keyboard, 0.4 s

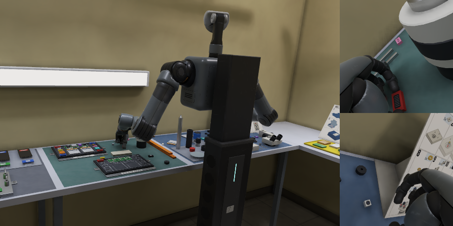R 439 491 2021, 1 100 0, 9 0 100, 16, tips 17 23 108, 26 69 109, 6 44 75, -13 40 67. L -237 586 1648, 0 100 0, 35 0 -94, 15, tips 17 -23 108, 26 -65 109, 6 -44 75, -13 -40 67. Base. Camera 588, 2 21 98, 100 -8 0

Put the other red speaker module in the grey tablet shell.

L> r4 x15 thumb 0 -7 -2 index -1 5 -3 middle 0 0 -5 ring 0 0 -5
